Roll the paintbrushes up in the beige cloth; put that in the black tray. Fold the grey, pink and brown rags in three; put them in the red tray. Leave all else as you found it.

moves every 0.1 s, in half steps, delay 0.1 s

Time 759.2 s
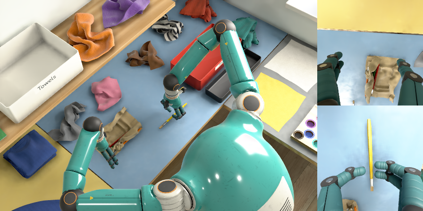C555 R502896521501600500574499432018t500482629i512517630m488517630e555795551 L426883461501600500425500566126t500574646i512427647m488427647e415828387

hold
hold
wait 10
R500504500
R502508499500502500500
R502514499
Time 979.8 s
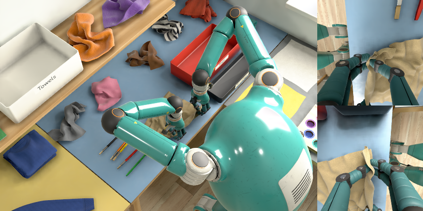C555 R533894523502600498576498435000t500495643i512506645m488506645e571803578 L504894490502600499424502565000t500505643i512492645m488493646e450802451

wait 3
R497502504 L496500502 B499500500
R494502506 L494500506 B496500500
R489500508 L489500508 B493500500
R486498512 L486500512 B490500500
R484498516 L483500514 B488500500
R482500517 L481500515 B487500500
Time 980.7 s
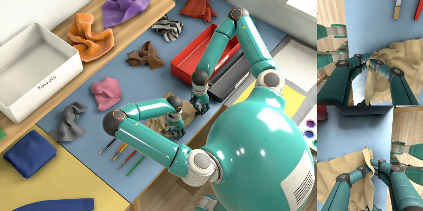C555 R533894523502600498576497435000t500495643i512506645m488506645e575803576 L504895490502600499424502565000t500505643i512492645m488493646e452802447

R481500515 L482500517 B487500500
R483500514 L484500516 B488500500
R484500513 L486500512 B490500500
R490500510 L489500508e503494501 B493500500
R494500506e499492498 B496500500
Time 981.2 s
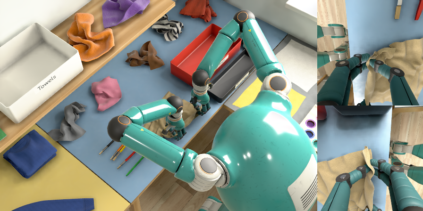C555 R533894523502600498576498435000t500495643i512506645m488506645e579803572 L504895490502600499424502565000t500505643i512492645m488493646e456802443

Re499492498
hold
L498500501
hold
L500500500
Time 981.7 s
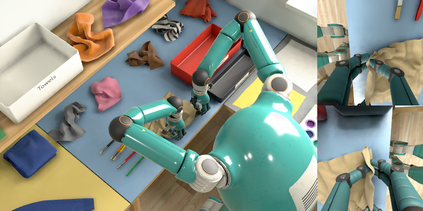C555 R533894523502600498576498435000t500495643i512506645m488506645e579802571 L504895490502600499424502565000t500505643i512492645m488493646e457802443

hold
hold
R504504498 L501504497
R504508495501500502500 L504506495501500502500
R504508495t500506497i500494498m500494498 L504508495t500496498i500505498m500505498
R503506496t500497500i500502500m500502500 L503506496t500504501i500499500m500499500
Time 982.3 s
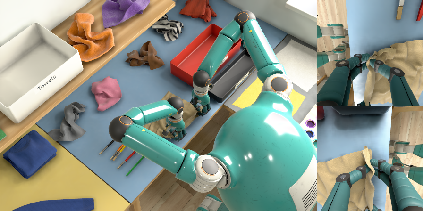C555 R534895523501600499576498435000t500495643i512507645m488506645e579803571 L505896489501600499424501565000t500505643i512492645m488493646e457802443

R504504498t500490502i500508501m500508501 L501504497t500510502i500494501m500493501
R504504498 L504502498
R504502495t500489502i500510501m500510501 L507502496t500511501i500491501m500490500
R508500493t500494501i500505501m500505501 L508502493t500505500i500496500m500496500
R511500492t500495501i500505501m500505501 L510500490t500505500i500495500m500495500
